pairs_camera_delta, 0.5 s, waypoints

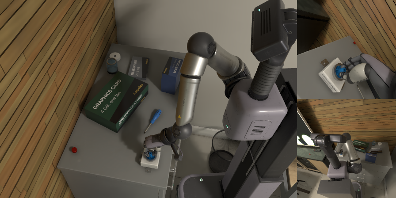R 11 216 1124, -6 63 77, -99 -13 3, 1, tips 13 31 104, 21 50 106, 5 41 103, -8 36 47. Base. Camera 1048, 1 -64 -76

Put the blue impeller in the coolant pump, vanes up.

position x=-16 y=-68 z=-18 rotation rx=+0.3 ry=-0.7 rz=-1.8 grip=+13 thumb thumb_x=+0 thumb_y=-9 thumb_z=+0 index index_x=+0 index_y=+8 index_z=-1 middle middle_x=+0 middle_y=+11 middle_z=+0 ring ring_x=+0 ring_y=+0 ring_z=+1 | base forward=+0 left=+0 turn_left=+0.0
